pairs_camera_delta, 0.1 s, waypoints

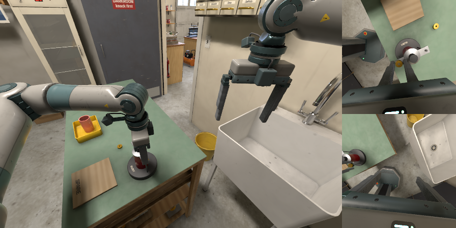R 218 8 418, 0 80 60, 100 4 -6, 128. L -103 166 518, 0 80 60, -30 -57 77, 32. Base. Camera 1437, 0 -80 -60

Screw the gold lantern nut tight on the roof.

R: position x=+0 y=+0 z=+0 | L: position x=+0 y=+0 z=+0 rotation rx=-0.1 ry=-42.7 rz=-31.8 grip=-2 | base forward=+0 left=+0 turn_left=+0.0
